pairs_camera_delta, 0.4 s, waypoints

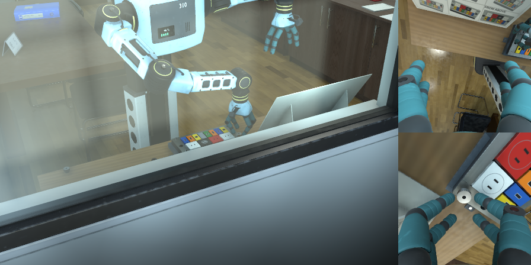R 160 -12 1786, 6 82 57, -90 -21 39, 27, tips 19 -22 131, 19 22 131, -19 21 131, -19 -21 131. L 321 -338 1799, 3 86 51, -81 31 -50, 112, tips 19 66 131, 19 -66 131, -19 -66 131, -19 66 131. Base. Camera 966, -3 -86 -51

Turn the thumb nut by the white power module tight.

R: position x=-18 y=+1 z=-1 rotation rx=-1.4 ry=-50.3 rz=-29.6 thumb thumb_x=+0 thumb_y=+0 thumb_z=+0 index index_x=+0 index_y=+0 index_z=+0 middle middle_x=+0 middle_y=+0 middle_z=+0 ring ring_x=+0 ring_y=+0 ring_z=+0 | L: position x=+0 y=+0 z=+0 rotation rx=+0.1 ry=+0.0 rz=-0.1 | base forward=+1 left=+0 turn_left=+0.0
